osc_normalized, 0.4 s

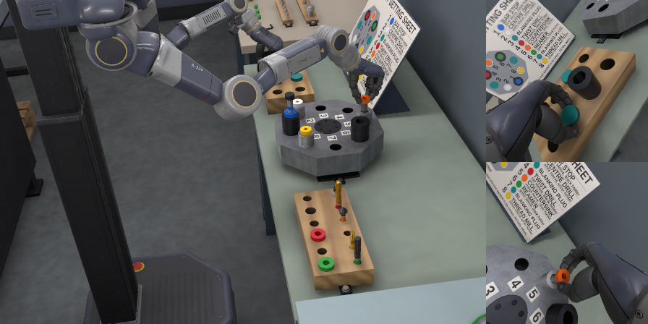R 681 7 942, 3 -3 -100, 90 43 1, 21, tips 15 29 124, 26 64 125, 8 65 125, -10 43 56, -22 42 50. L 470 413 852, 0 0 -100, -91 41 0, 40, tips 15 -19 125, 24 -74 125, 6 -74 125, -10 -40 66, -22 -39 59. Base. Camera 302 -1462 1820, 2 81 -58, 99 -8 -9

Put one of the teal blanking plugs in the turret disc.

[0.002, -0.003, -0.187, 0.000, 0.000, 0.000, 0.89, 0.007, -0.002, 0.001, 0.000, 0.000, 0.000, 0.000, 0.000, 0.000, 0.000, 0.000, 0.000, 0.000, 0.000, 0.000, 0.005, -0.003, 0.000, 0.000, 0.000, 0.000, 0.56, -0.005, -0.001, 0.001, 0.000, 0.023, 0.006, 0.000, 0.011, 0.001, 0.000, 0.000, 0.000, 0.000, 0.000, 0.000, 0.000, 0.000, 0.000]
